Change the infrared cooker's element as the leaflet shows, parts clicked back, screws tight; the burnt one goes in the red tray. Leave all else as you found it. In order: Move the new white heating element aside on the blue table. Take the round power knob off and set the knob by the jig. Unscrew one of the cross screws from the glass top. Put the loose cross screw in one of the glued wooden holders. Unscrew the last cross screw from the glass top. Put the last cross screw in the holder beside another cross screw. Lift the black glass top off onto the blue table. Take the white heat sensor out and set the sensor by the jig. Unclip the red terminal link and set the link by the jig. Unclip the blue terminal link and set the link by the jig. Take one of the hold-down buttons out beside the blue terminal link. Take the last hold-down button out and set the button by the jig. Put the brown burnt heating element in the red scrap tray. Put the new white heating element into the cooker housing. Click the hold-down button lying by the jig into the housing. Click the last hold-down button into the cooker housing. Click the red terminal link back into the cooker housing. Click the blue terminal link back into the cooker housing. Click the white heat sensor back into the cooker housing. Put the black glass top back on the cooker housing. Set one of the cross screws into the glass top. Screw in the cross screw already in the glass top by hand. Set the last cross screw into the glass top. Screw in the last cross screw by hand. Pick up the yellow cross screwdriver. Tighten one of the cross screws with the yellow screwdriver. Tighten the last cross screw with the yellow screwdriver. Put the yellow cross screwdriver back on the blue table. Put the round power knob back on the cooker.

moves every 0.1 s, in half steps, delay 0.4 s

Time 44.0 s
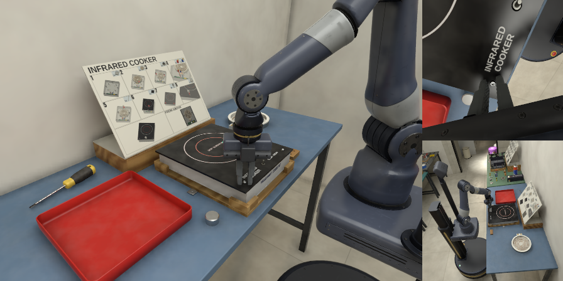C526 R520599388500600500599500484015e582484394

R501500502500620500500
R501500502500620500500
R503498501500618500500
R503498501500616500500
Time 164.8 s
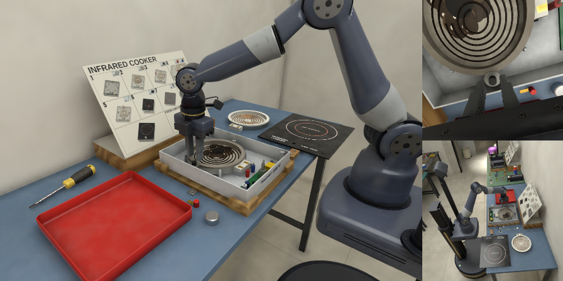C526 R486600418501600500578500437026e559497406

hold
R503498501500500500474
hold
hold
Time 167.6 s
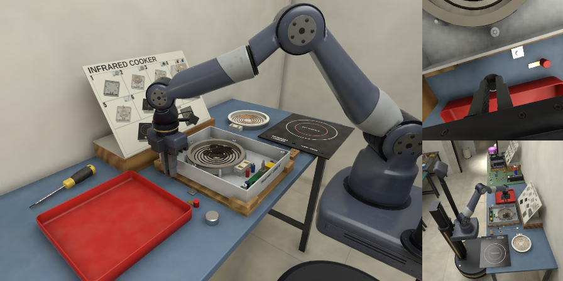C526 R469608408500600500578500437014e545509402

hold
R503500501
hold
hold
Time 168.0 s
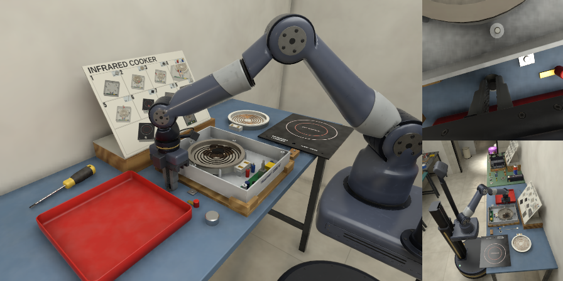C526 R469617408500600500578500437014e541514402

hold
R502452499500508500500
R502408499500516500500
R509394501501518502500
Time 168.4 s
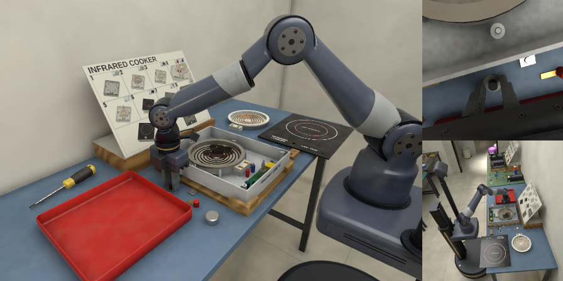C526 R469618408500600500578500437026e541514402

R517408504500518500500
R541432512500518500500
R565458517500518500500
R589480523500518500500
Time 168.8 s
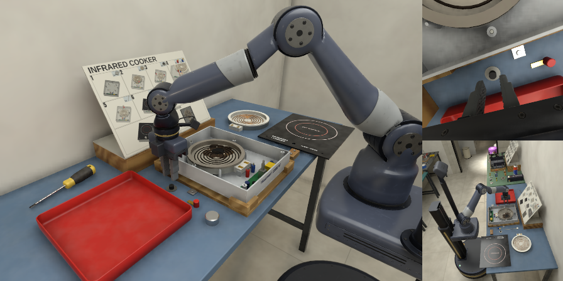C526 R469605408500600500573500431026e544510402

R600494525499518498500
R605498527499518498500
R603500526500518500500
R597508526500518500500
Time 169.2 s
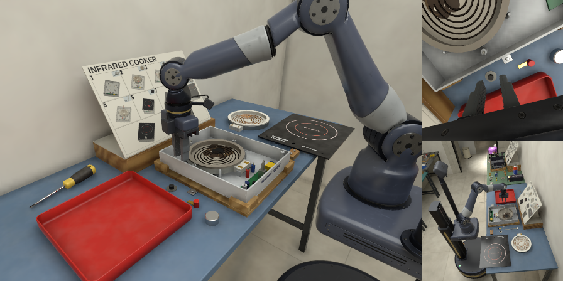C526 R480593410499600500563500422026e555500403

R582520521502518499500
R551548514501518497500
R522570506499518498500
R505564502
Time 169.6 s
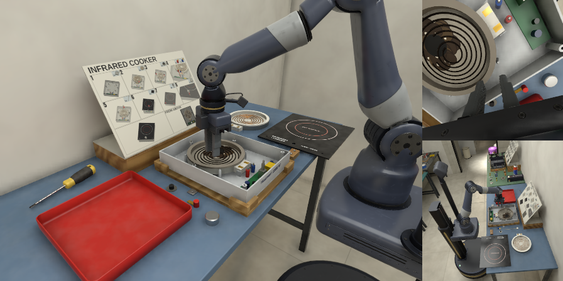C526 R502593416499600500551500414026e571489404

R503542501
R503518501
hold
R502498499
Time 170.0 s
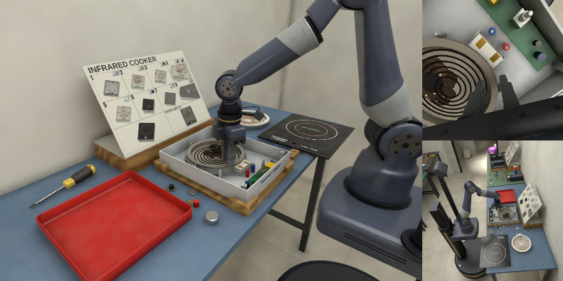C526 R511604418500600500539500408026e573488405

R502500499500500500474
hold
hold
hold
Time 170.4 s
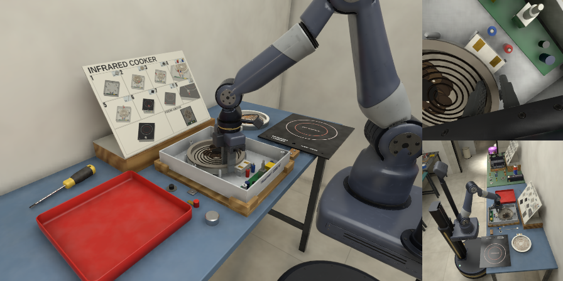C526 R511608418500600500539500408026e570490406

hold
hold
hold
hold
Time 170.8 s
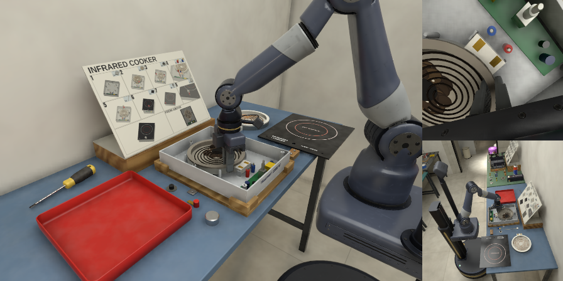C526 R511608418500600500540500408011e570490406

R503488501
R503476501
R501470502
R500466500503500501500
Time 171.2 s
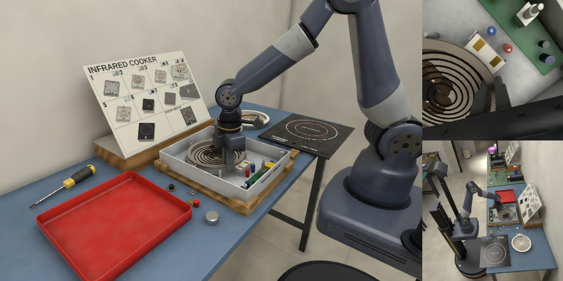C526 R511608418500600500540500408010e570490406

R500452500
R501438502
R501432502
R503436501
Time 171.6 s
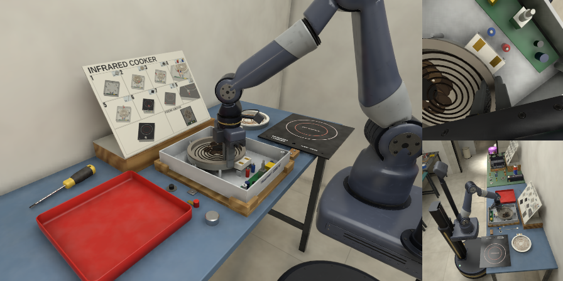C526 R511604418501600499539499408010e572489406

R503460501
hold
hold
hold
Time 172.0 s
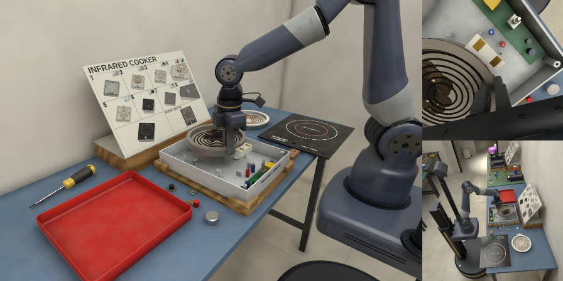C526 R511591418500600500539499408010e579485404

hold
B500504500
R501496502503500501500 B500513499
B500520499
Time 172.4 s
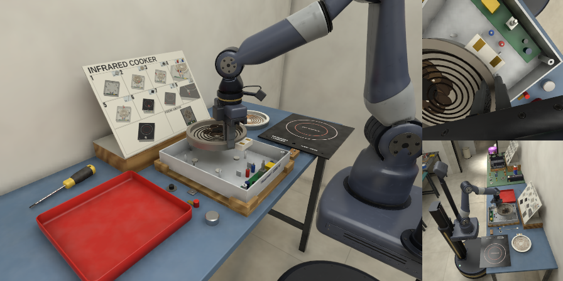C526 R511588418500600499539499408010e581484404

R499498496 B500518499
hold
hold
hold
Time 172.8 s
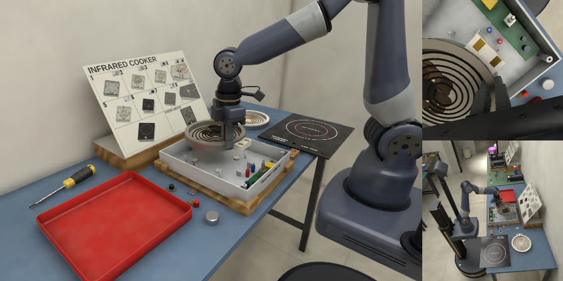C526 R509588416500600500539500408010e580484402

hold
hold
hold
hold
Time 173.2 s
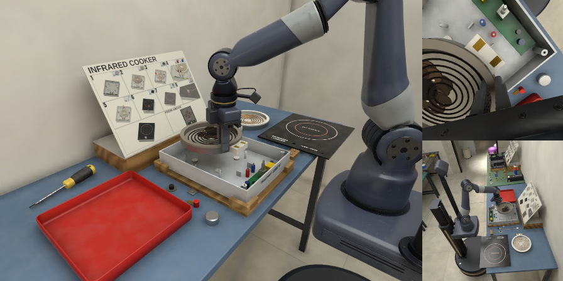C526 R507588413500600500539500408010e577484398

R473500470
R441504439
R430506427
R431506429
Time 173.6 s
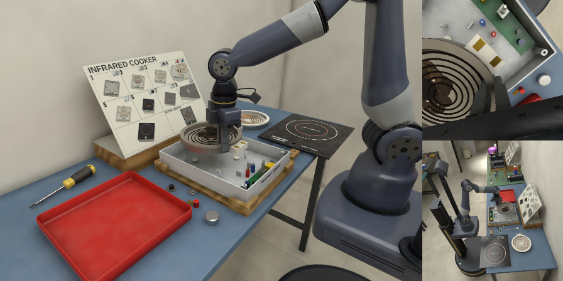C526 R507588413500600500539500408010e577484399

R431504429
R431504430
R431506430
R431506430
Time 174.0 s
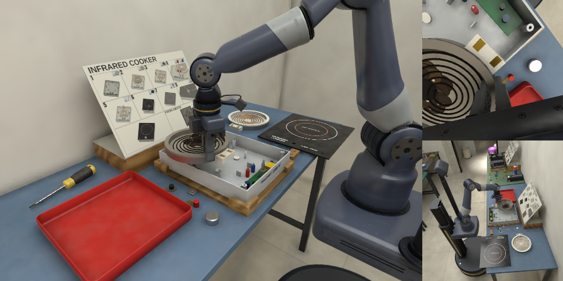C526 R495590401501600500539500408010e569488396

R431504429
R433504430
R433506430
R431506430
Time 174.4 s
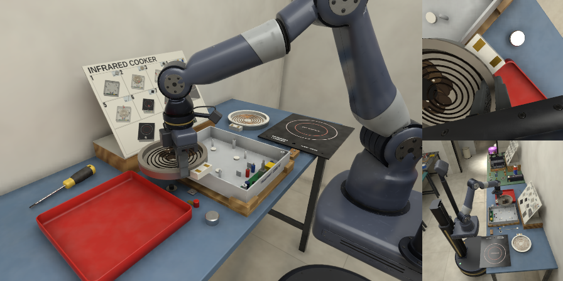C526 R479592385501600500539500408010e556495390

R431506430
R435508433
R448524445
R462546459
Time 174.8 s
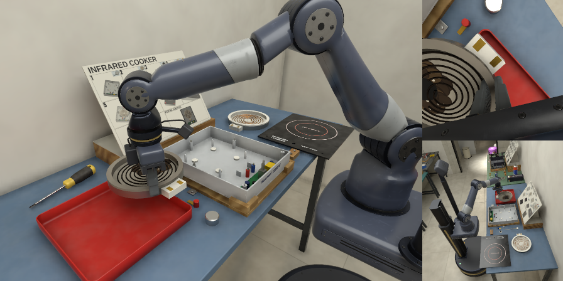C526 R463593370501600500539500408010e544506382

R479568480
R493580494
R501558502
R503526501
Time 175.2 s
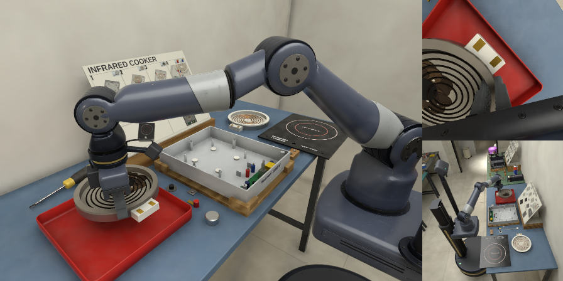C526 R450599356501600500539500408010e532523375

R503510501
R503512501501500502514
R503506501
R503502501
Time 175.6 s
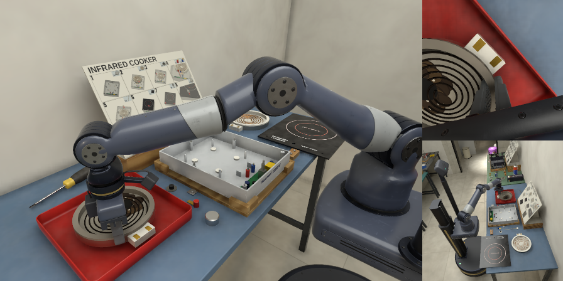C526 R448613354500600500539499408010e528532373

hold
hold
hold
R503454501
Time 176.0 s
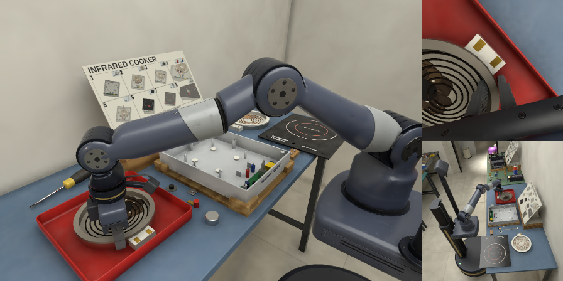C526 R448615354499600500539500408024e528532373

R504414505
R513410521500508500500
R523436541499518498500
R534464564500524500500
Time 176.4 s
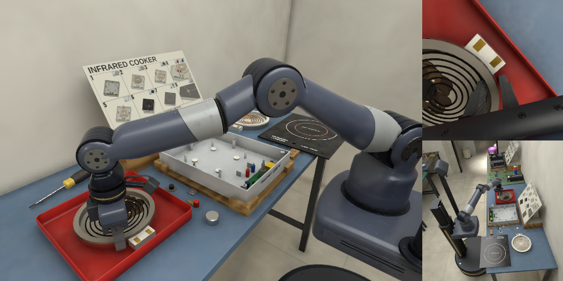C526 R448614354500600500539500408024e528533373

R544484584500524500500
R547494591500522500500
R548498595500522500500
R550498594500522500500
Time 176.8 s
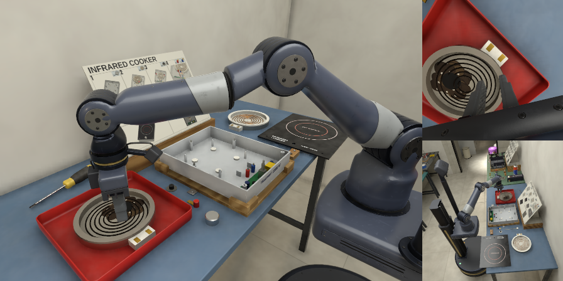C526 R451598361500600500530500405024e532523376

R550498594502522499500
R548498593502522499500
R548498595500524500500
R548498595500524500500
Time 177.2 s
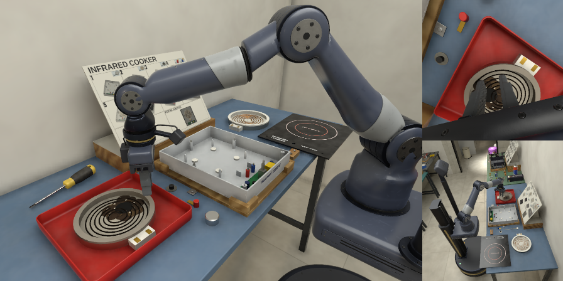C526 R462597381499600500513500401024e540510385

R548498595499522498500
R548498593501522497500
R550498594502522499500
R550498594500522500500
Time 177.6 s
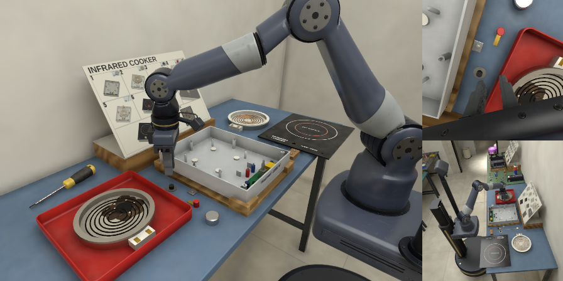C526 R472597401499600500496500400024e548502395

R548498595500522500500
R548498595502522499500
R548498595502524499500
R550498594500524500500
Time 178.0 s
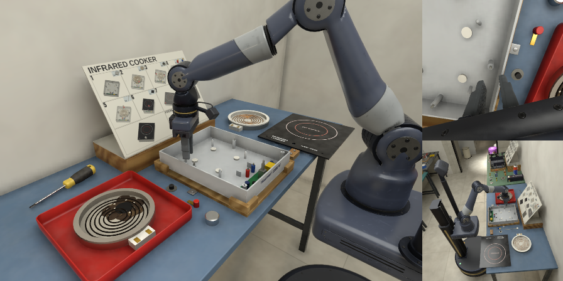C526 R483597422500600500479500402024e554498404

R550498594500522500500
R549498597502522499500
R548498593502522499500
R548500593500522500500
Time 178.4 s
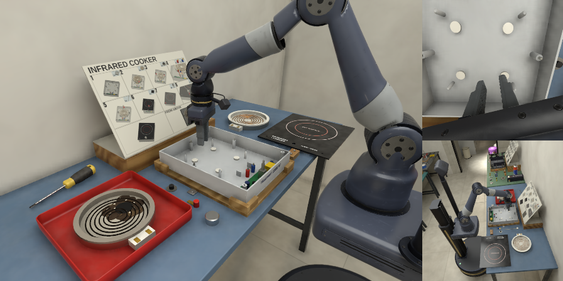C526 R493597443500600500462500407024e559496412

R548500595500522500500
R548500595502522499500
R548498595502524499500
R550498592500524500500
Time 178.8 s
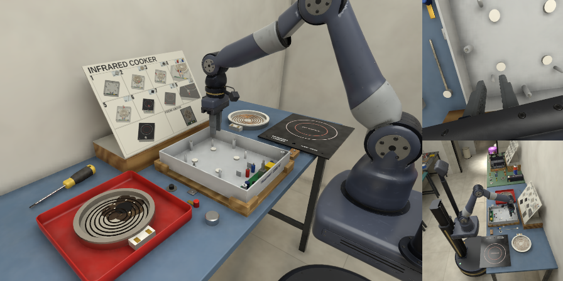C526 R504597463500600500447500415024e564496421

R548498593501522502500
R548498593502522499500
R548498595502522499500
R548500593500522500500
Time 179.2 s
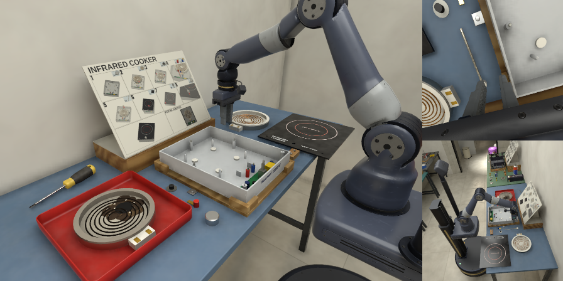C526 R515597484500600499433500426024e567498431

R541500591500522500500
R510500584502522499500
R478504573502522499500
R466526555500524500500
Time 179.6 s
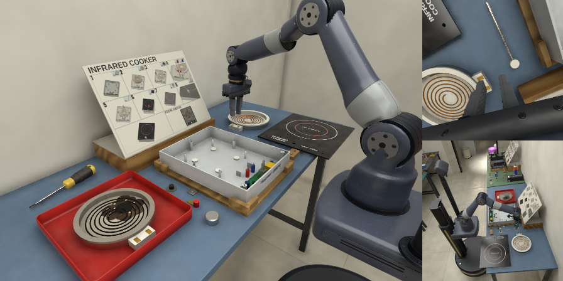C526 R525597505500600500421500438024e571503441

R469546532500522500500
R482534514
R494510502503504501500
hold
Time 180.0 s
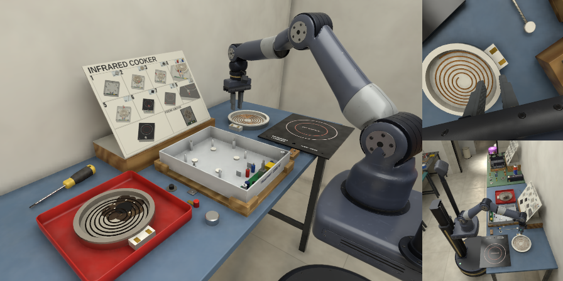C526 R525598523500600499412500453024e570514453

hold
hold
hold
hold
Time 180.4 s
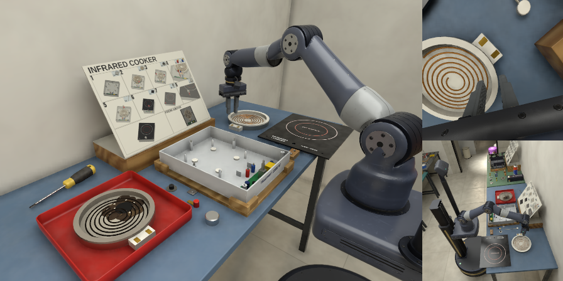C526 R522604525500600500408500460024e566522457

R501498497
hold
hold
hold
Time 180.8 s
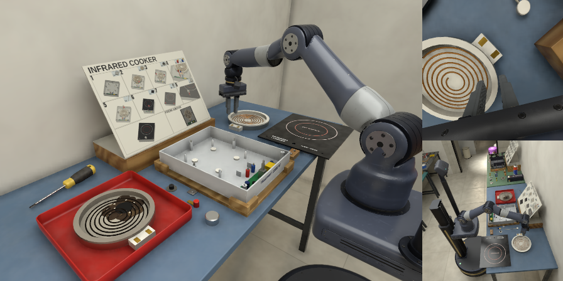C526 R522604525500600500408500460024e566522457

R499528498
R499554498500502500500
R499556498
R502538499
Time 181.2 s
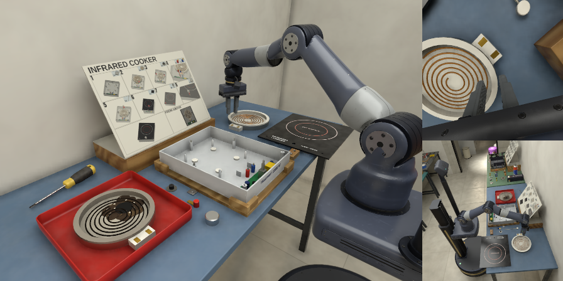C526 R522604525500600500408500460024e566522457

R502518499
R502504499
R502498499
R502498499500500500476
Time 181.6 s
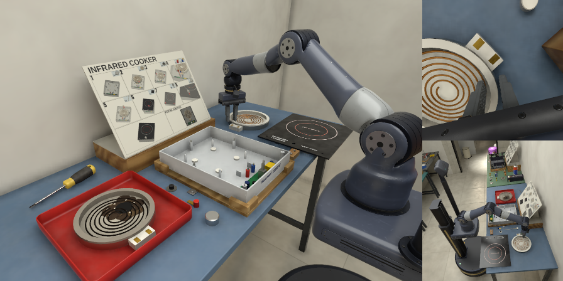C526 R522614525500600500408500461024e565525459

hold
hold
hold
hold
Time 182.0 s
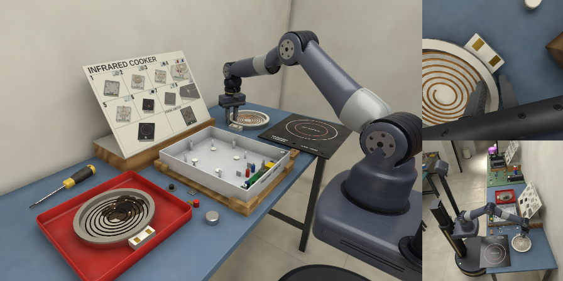C526 R522616525500600500408500461024e565526459

hold
hold
hold
R501466497
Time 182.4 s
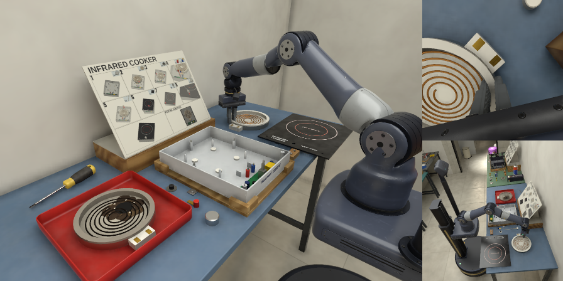C526 R522616525500600500408500461010e565526459

R504436494500498500500
R518420480502484499500
R536426460502470499500
R562430439501464497500
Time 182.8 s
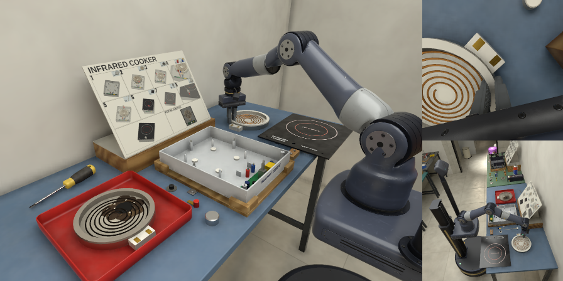C526 R522615525500600500408500461010e565526459

R579438423499462498500
R572450415499464498500
R555458411501464497500
R528470407501462497500
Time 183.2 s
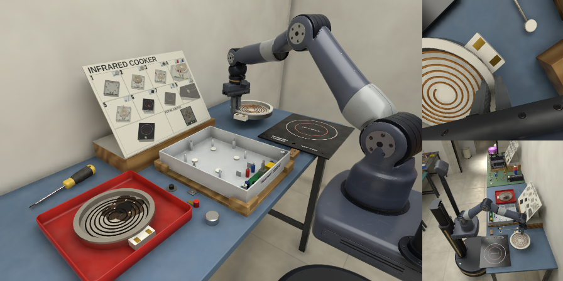C526 R527600519499600500415499447010e569515453

R503480400499462498500
R481490398499464498500
R470494398501464497500
R466496399501464497500
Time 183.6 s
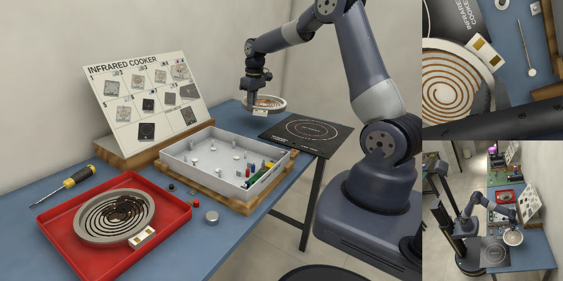C526 R540590500499600500433500426010e580496438

R466496399500462500500
R467498401500462500500
R469498405500464500500
R468498407500464500500
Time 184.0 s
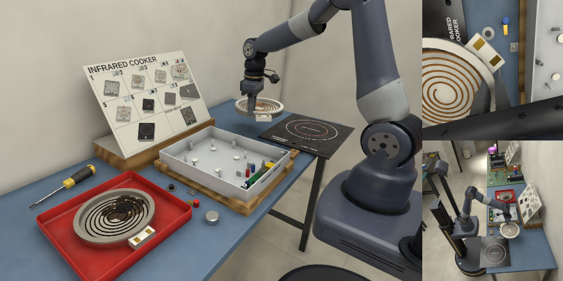C526 R535588478500600500457500410010e583488424

R468496409502464499500
R468496409502462499500
R469496411501462502500
R469498416500464500500
